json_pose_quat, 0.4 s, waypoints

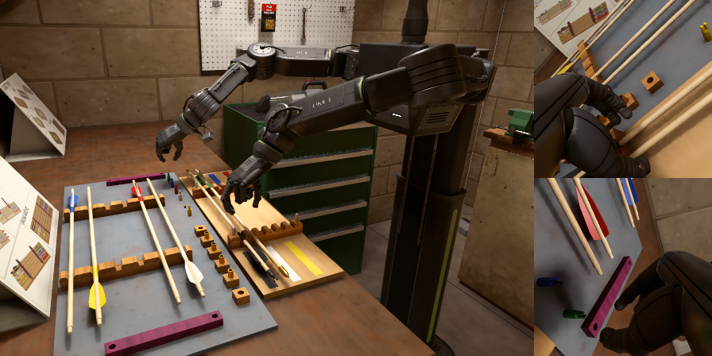R 690 -266 85, 0 -48 -88, 100 1 0, 13, tips 13 19 104, 13 52 105, 5 37 62, -8 34 55, -18 33 50. L 603 120 82, -3 1 -100, -100 -1 2, 43, tips 13 -12 104, 20 -65 105, 5 -69 105, -8 -34 55, -18 -32 50. Base. Camera 883 832 445, -40 -84 -36, -91 42 1
{"right": {"position": [0.690, -0.266, 0.085], "rotation": [0.175, 0.680, 0.690, -0.176], "gripper": 0.013, "thumb": [0.013, 0.019, 0.104], "index": [0.013, 0.052, 0.105], "middle": [0.005, 0.037, 0.062], "ring": [-0.008, 0.034, 0.055], "little": [-0.018, 0.033, 0.050]}, "left": {"position": [0.603, 0.120, 0.082], "rotation": [0.007, 0.710, -0.704, -0.011], "gripper": 0.043, "thumb": [0.013, -0.012, 0.104], "index": [0.020, -0.065, 0.105], "middle": [0.005, -0.069, 0.105], "ring": [-0.008, -0.034, 0.055], "little": [-0.018, -0.032, 0.050]}, "base": [0.000, 0.000, 0.000]}

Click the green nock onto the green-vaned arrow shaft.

{"right": {"position": [0.691, -0.272, 0.085], "rotation": [0.184, 0.678, 0.688, -0.182], "gripper": 0.008, "thumb": [0.012, 0.022, 0.104], "index": [0.013, 0.055, 0.105], "middle": [0.006, 0.037, 0.062], "ring": [-0.008, 0.033, 0.056]}, "left": {"position": [0.604, 0.115, 0.081], "rotation": [0.000, 0.710, -0.704, -0.001], "gripper": 0.029, "thumb": [0.013, -0.018, 0.104], "index": [0.020, -0.057, 0.105], "middle": [0.005, -0.061, 0.105], "little": [-0.017, -0.033, 0.050]}}
